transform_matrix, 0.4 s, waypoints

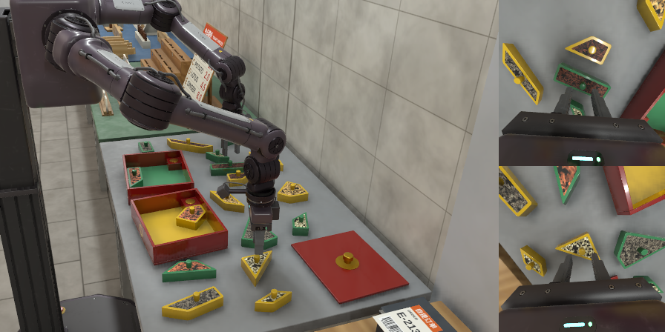R 446 -437 80, 1 0 -100, 27 96 0, 36. L 545 93 81, 0 0 -100, -98 -19 0, 36. Base. Camera 62 -1381 795, 31 84 -44, 94 -33 4
right matrix: -0.963 0.268 0.006 0.446 0.268 0.963 -0.001 -0.437 -0.006 0.001 -1.000 0.080; gripper: 0.036
left matrix: 0.187 -0.982 0.002 0.545 -0.982 -0.187 0.000 0.093 0.000 -0.002 -1.000 0.081; gripper: 0.036
base: 0.000 0.000 0.000

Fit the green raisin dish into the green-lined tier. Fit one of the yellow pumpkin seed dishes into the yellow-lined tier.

right matrix: -0.964 0.267 0.007 0.446 0.267 0.964 -0.001 -0.436 -0.007 0.001 -1.000 0.043
left matrix: 0.187 -0.982 0.005 0.544 -0.982 -0.187 0.003 0.093 -0.002 -0.005 -1.000 0.043
